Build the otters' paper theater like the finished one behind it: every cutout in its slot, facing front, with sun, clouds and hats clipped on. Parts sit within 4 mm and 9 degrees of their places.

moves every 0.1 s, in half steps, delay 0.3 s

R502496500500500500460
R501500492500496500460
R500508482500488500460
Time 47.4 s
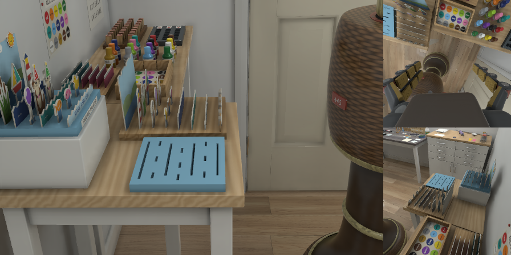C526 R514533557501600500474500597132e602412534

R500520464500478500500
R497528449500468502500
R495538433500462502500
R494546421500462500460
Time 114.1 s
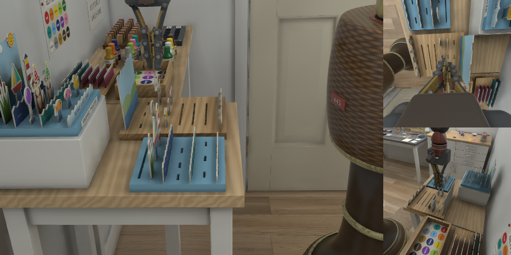C526 R480570491501600501400501506001e560435510

R525494394
R525498394
R523500394
R523504394
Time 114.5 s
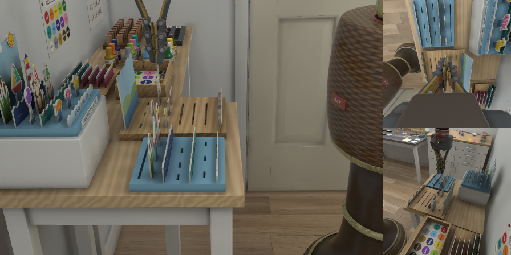C526 R484566472501600501400501506001e563435501

R523512396
R522522398
R519540407
R518556421
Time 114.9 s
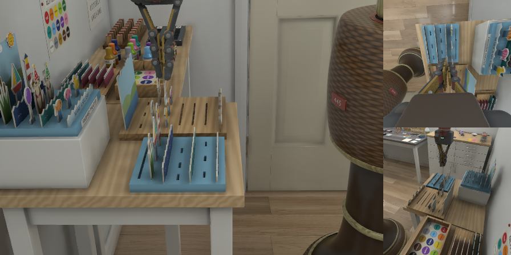C526 R488568448501600501400501506001e564438491

R513568449
R507570475
R503556492
R502538500
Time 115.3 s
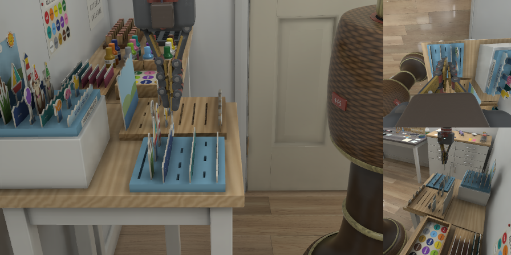C526 R492578431501600501400501506001e561446480

R502518502
R502510504
hold
hold
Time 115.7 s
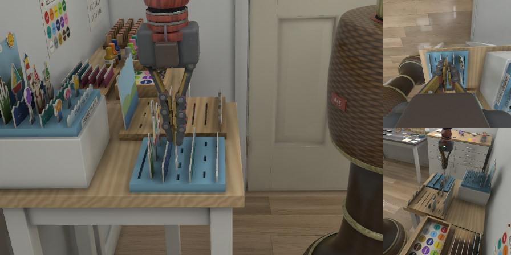C526 R492588430501600500400501506001e558451478

hold
hold
hold
hold
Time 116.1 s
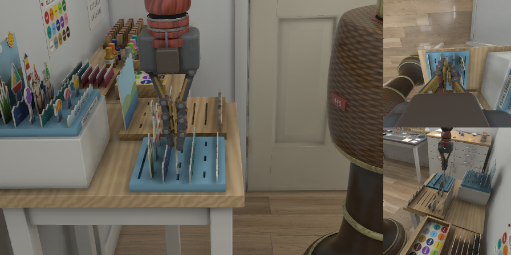C526 R492588430501600500400501506001e558451478

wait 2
R502500504
R504504504
R504506504
R502506502
R502508502
R502508502
R502508502
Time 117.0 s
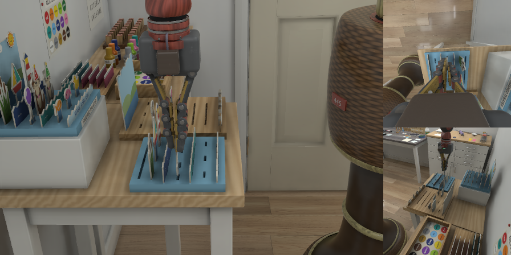C526 R492590430501600500400501506001e558452477

R502506502
R502506502
R502504502
hold
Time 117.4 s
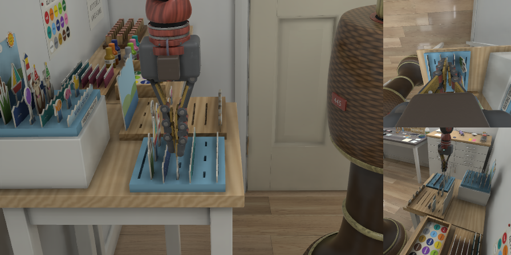C526 R492592430501600500400501506001e557454477

R502498502
hold
hold
hold
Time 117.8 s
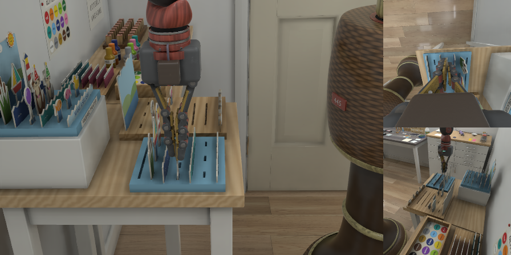C526 R492593430501600500400501506001e557454477

hold
hold
hold
hold
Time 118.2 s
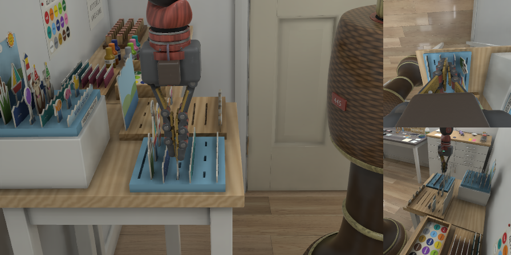C526 R492593430501600500400501506001e557454477

hold
hold
hold
R502496502500500500510
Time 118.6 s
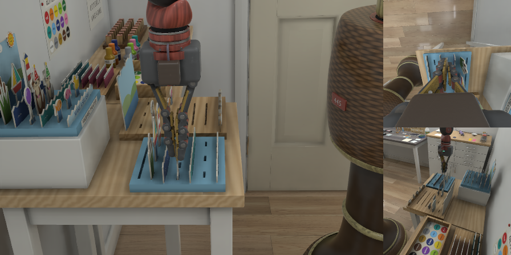C526 R492593430501600500400501506001e557454477

R502496502500500500503
hold
hold
hold
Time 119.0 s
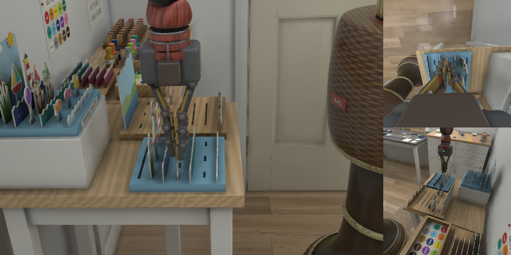C526 R492593430501600500400501506001e557454477

hold
hold
hold
hold
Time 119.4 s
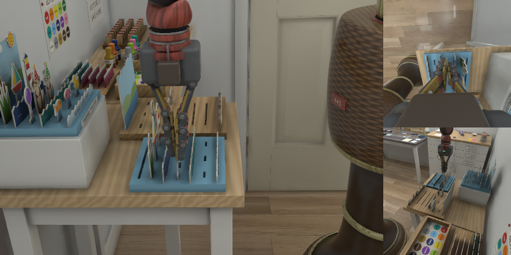C526 R492593430501600500400501506002e557454477

hold
R500480502
R500460504500500500505
R499436506
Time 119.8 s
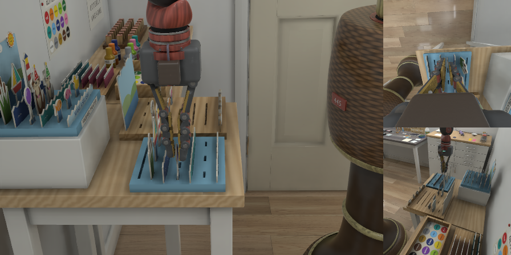C526 R492593430501600500400501506008e557454477

R503426514
R498430538
R493448566
R487474593
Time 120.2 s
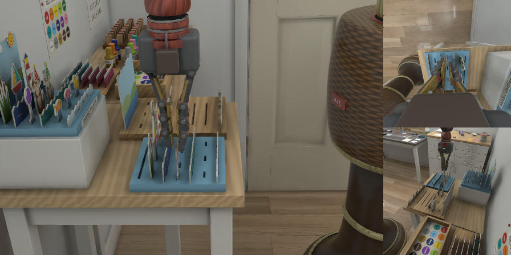C526 R492585431501600500400501506008e560448479

R483490607
R484498615
R485498613
R485496613
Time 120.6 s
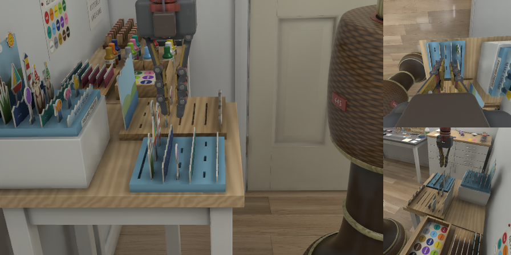C526 R490577444501600500400501506013e561442489

R485498613
R484498615
R484500615
R484498615
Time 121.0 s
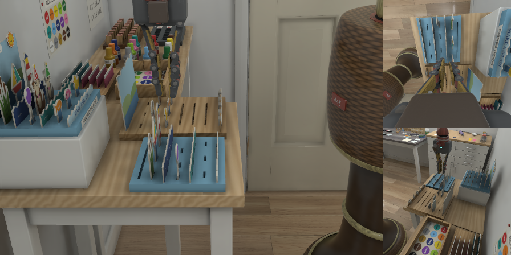C526 R486577469501600500400501506013e560439500

R485498613
R485498613
R485502609
R486510597
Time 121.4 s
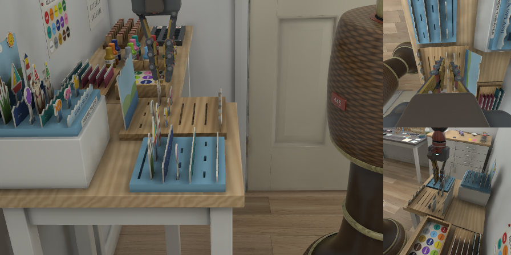C526 R483577492501600499400501506013e559438511

R490518579
R495524552
R497524526
R501518508
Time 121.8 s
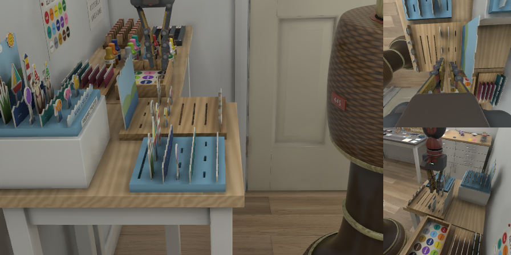C526 R480580511501600499400501506013e556439520

R502510502
R502502500
hold
hold
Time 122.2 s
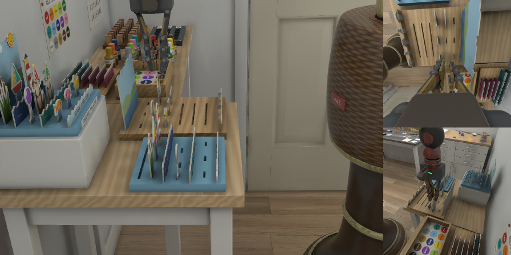C526 R479584515501600500400501506013e554441521

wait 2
R502496498
R502498498
R502498498
hold
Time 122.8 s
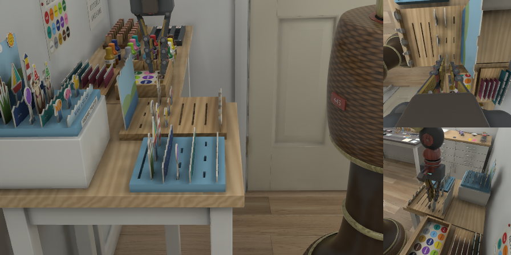C526 R479584515501600500400501506013e554441521

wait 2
R502510500
R502522500
R502530500
R500524502
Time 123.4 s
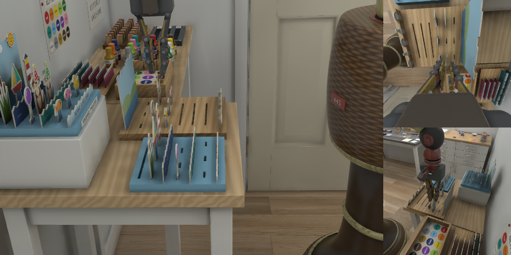C526 R479584514501600500400501506013e554441521

R502516502
R502508500
hold
R504498500
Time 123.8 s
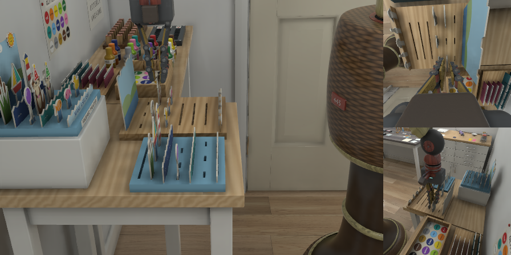C526 R479590514501600500400501506013e551445521

R504496500500500500487
hold
hold
hold
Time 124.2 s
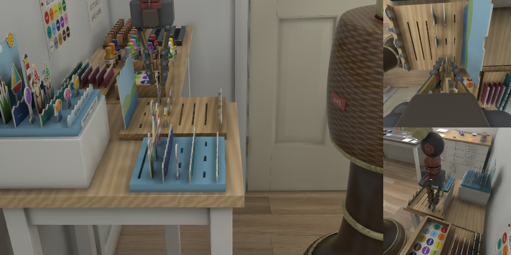C526 R479591514501600500400501506013e551445520

hold
hold
R502498502
hold
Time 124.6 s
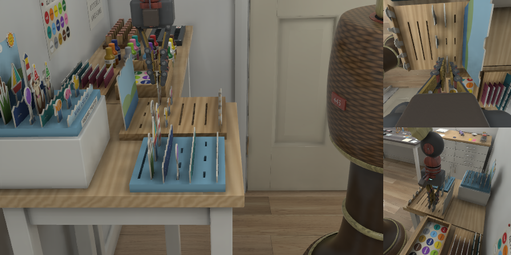C526 R479591514501600500400501506003e551445520

hold
hold
hold
hold
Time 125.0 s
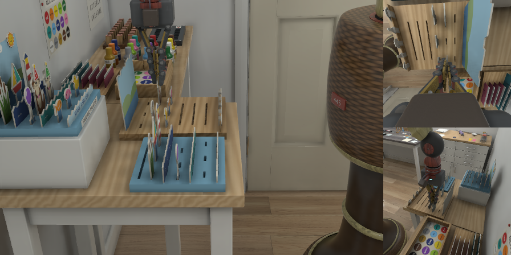C526 R479591515501600500400501506001e551445521

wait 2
R502480500
R504460496
R506434479
R511426455
R516436423
R520456400
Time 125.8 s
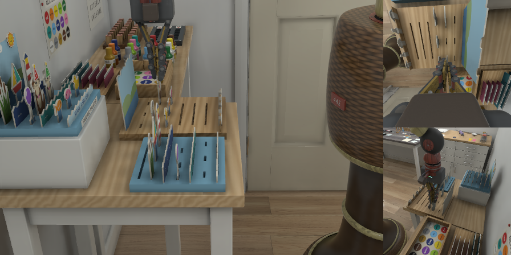C526 R480583512501600500400501506001e554441520

R522478386
R522490382
R524498382
R524500382
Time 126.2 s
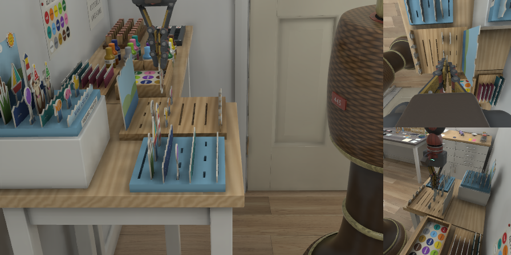C526 R483575495501600501400501506001e560436512

R524500384
R522502384
R522506384
R521514388
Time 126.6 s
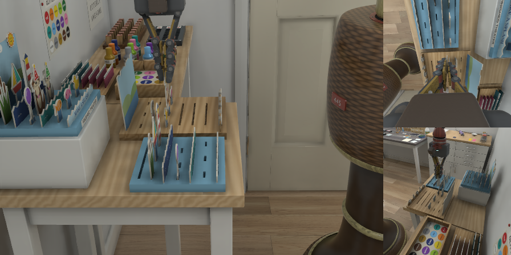C526 R487576471501600501400501506001e561438500

R520520400
R516528417
R511532447
R507532475
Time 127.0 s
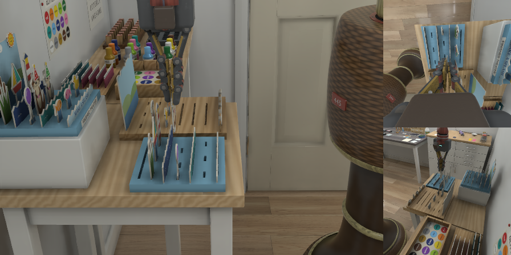C526 R491579448501600501400501506001e561442489

R502524496
R502512502
hold
R502500502
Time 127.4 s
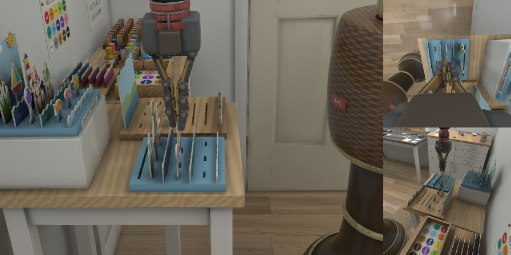C526 R493586441501600501400501506001e560447484

hold
hold
hold
hold
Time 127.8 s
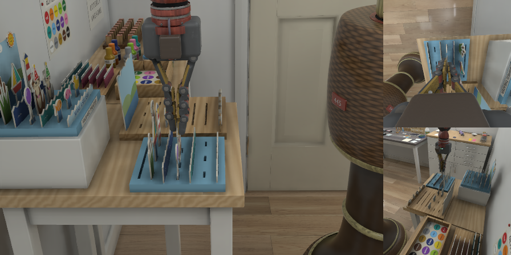C526 R493587440501600500400501506001e559447483

hold
R502494504
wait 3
R500500502
R500504502
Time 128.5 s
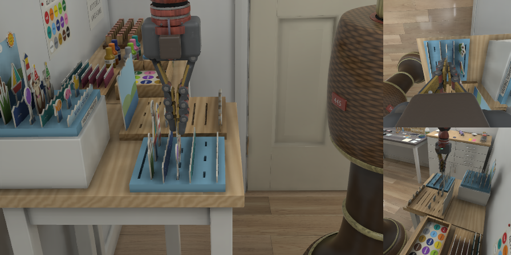C526 R493586441501600500400501506001e559447484

R502508502
R502508502
R502506502
R502506502
R502508502
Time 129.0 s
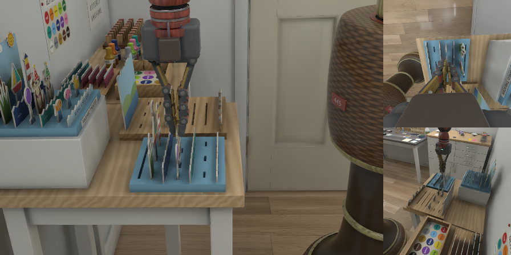C526 R493588441501600501400501506001e559448483

R502508502
R502506502
R502504502
hold
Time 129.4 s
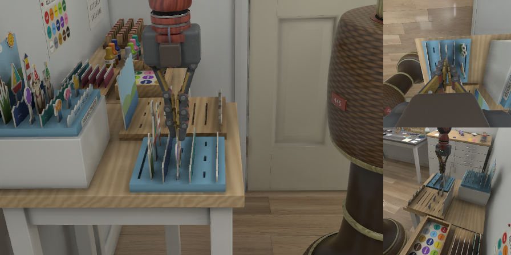C526 R493590441501600500400501506001e558450483

hold
hold
hold
hold
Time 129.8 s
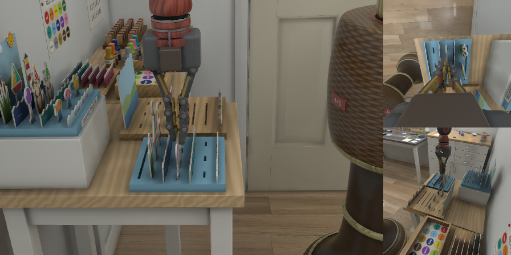C526 R493591441501600500400501506001e558450482

R502500502
hold
hold
hold
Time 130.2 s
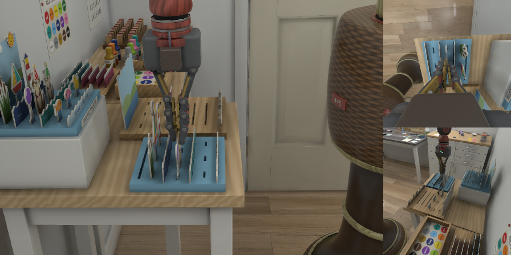C526 R493591441501600500400501506001e558450482

hold
R502500502500500500510
R502500502500500500503
hold
hold
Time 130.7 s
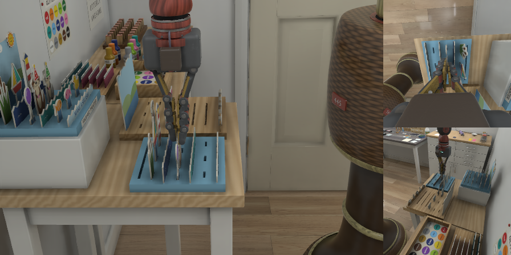C526 R493591441501600501400501506001e558450482

hold
hold
hold
hold
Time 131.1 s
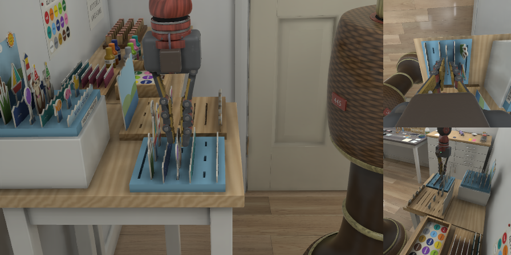C526 R493592441501600501400501506012e557450482

hold
hold
hold
hold
